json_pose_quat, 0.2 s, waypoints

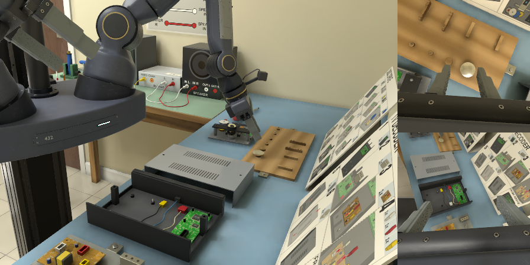R 416 -131 363, 24 70 -67, 95 -3 30, 110. L 383 435 78, 40 32 -86, 61 -79 -1, 45. Base. Camera 883 -364 454, -62 68 -38, 73 68 4
{"right": {"position": [0.416, -0.131, 0.363], "rotation": [0.162, -0.614, -0.677, -0.372], "gripper": 0.110}, "left": {"position": [0.383, 0.435, 0.078], "rotation": [0.088, -0.913, -0.309, -0.251], "gripper": 0.045}, "base": [0.000, 0.000, 0.000]}

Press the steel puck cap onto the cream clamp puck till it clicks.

{"right": {"rotation": [0.162, -0.614, -0.676, -0.373]}, "left": {"position": [0.394, 0.430, 0.062], "rotation": [0.086, -0.915, -0.301, -0.254]}}
